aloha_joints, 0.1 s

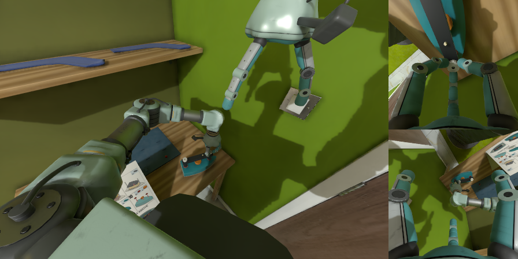R joints 160 -2 -132 83 -43 97 109, 383 25 587, 0 0 -100, 0 100 0, 142, tips 0 -82 147, 71 41 147, -71 41 147. L joints 78 27 -98 85 107 -91 -37, 535 140 118, -1 0 -100, 55 83 0, 20, tips 0 18 146, 15 -9 146, -16 -9 146. Torso joints 434. Base. Camera 101 36 717, 65 30 -70, 42 -91 0
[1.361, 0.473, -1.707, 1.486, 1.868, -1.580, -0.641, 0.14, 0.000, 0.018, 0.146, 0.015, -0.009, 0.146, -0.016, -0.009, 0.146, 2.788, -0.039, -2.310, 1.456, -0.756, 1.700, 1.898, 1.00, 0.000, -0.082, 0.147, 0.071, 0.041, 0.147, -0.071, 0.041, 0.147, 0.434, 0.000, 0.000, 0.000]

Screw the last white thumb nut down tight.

[1.322, 0.479, -1.642, 1.496, 1.845, -1.638, -1.212, 0.03, 0.000, 0.011, 0.143, 0.004, -0.002, 0.141, -0.004, -0.004, 0.141, 2.788, -0.039, -2.310, 1.457, -0.755, 1.699, 1.898, 1.00, 0.000, -0.082, 0.147, 0.071, 0.041, 0.147, -0.071, 0.041, 0.147, 0.434, 0.000, 0.000, 0.000]
